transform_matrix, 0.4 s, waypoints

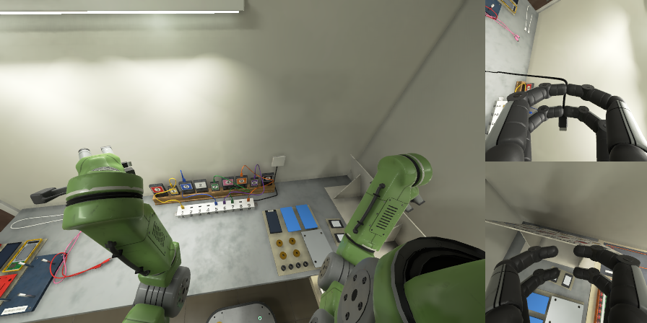R 357 -589 331, 16 -62 -77, -97 -26 1, 20, tips 19 -18 131, 18 18 131, -18 18 130, -18 -18 131. L 442 288 519, 72 56 -40, 47 3 88, 0, tips 18 6 131, 18 -6 131, -18 -11 130, -18 4 131. Base. Camera 114 -14 810, 71 -11 -69, -15 -99 0
right matrix: 0.202 -0.966 0.161 0.357 -0.740 -0.258 -0.621 -0.589 0.642 0.006 -0.767 0.331; gripper: 0.020; thumb: 0.019 -0.018 0.131; index: 0.018 0.018 0.131; middle: -0.018 0.018 0.130; ring: -0.018 -0.018 0.131
left matrix: -0.507 0.466 0.725 0.442 0.828 0.028 0.561 0.288 0.241 0.884 -0.400 0.519; gripper: 0.000; thumb: 0.018 0.006 0.131; index: 0.018 -0.006 0.131; middle: -0.018 -0.011 0.130; ring: -0.018 0.004 0.131
base: 0.000 0.000 0.000

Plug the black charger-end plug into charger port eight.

right matrix: 0.202 -0.966 0.162 0.357 -0.741 -0.259 -0.620 -0.589 0.641 0.005 -0.768 0.330; index: 0.018 0.019 0.130; middle: -0.018 0.017 0.130; ring: -0.018 -0.017 0.130
left matrix: -0.571 0.369 0.733 0.425 0.813 0.129 0.568 0.118 0.115 0.921 -0.373 0.498; thumb: 0.018 -0.019 0.108; index: 0.018 0.029 0.094; middle: -0.018 0.024 0.097; ring: -0.018 -0.030 0.095
